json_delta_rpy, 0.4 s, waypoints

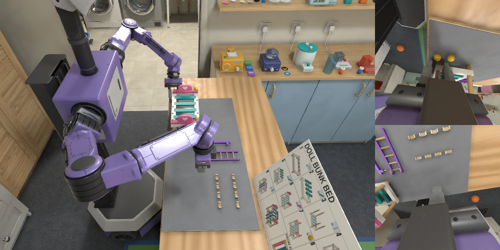R 480 -320 190, 0 0 -100, 0 -100 0, 0. L 358 209 62, 0 -58 -82, 100 0 0, 28. Base. Camera 434 -801 926, 0 69 -72, 100 -1 -1

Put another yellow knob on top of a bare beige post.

{"right": {"position": {"x": -0.1, "y": 0.1, "z": 0.0}}, "left": {"position": {"x": -0.8, "y": -27.9, "z": -34.0}, "rotation": {"roll": -0.1, "pitch": 0.1, "yaw": 0.2}}}
